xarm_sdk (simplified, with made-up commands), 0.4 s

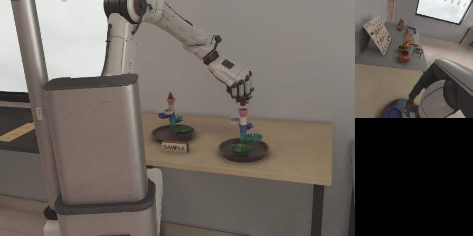R 467 -424 229, 27 -23 -94, -66 -75 0, 5, tips 21 46 176, 23 81 178, 9 64 89, -14 61 79, -31 59 72. Camera -998 -198 668, 95 2 -32, 0 -100 -6
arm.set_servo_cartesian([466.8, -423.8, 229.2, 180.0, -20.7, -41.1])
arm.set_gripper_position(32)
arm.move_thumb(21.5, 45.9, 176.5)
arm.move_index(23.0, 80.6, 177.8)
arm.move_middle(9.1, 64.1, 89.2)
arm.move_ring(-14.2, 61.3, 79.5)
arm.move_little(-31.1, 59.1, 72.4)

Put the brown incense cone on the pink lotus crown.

arm.set_servo_cartesian([463.3, -424.8, 212.0, 181.0, -20.4, -41.4])
arm.set_gripper_position(0)
arm.move_thumb(23.0, 56.0, 173.6)
arm.move_index(24.4, 71.3, 174.6)
arm.move_middle(9.1, 64.1, 88.9)
arm.move_ring(-14.7, 61.0, 79.5)
arm.move_little(-30.4, 58.9, 73.0)
